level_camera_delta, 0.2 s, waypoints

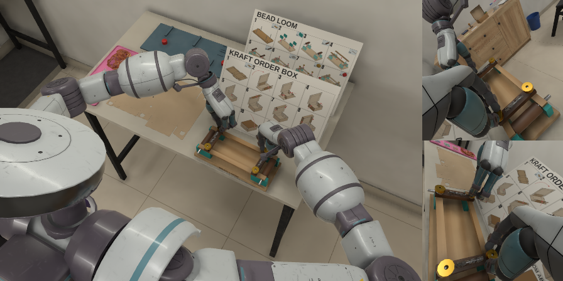R 144 1168 685, 0 100 0, -32 0 95, 14, tips 20 40 153, 34 74 155, 8 75 154. L -17 1158 790, 2 100 0, -72 2 69, 0, tips 22 -50 151, 33 -71 154, 9 -69 153. Base. Camera 2068, -4 85 53, 100 5 0

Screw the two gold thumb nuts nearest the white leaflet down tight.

R500500502500482500503t500499500i500501500m500501500 L498507501500481502530t500519503i501488501m500487501 B499500500
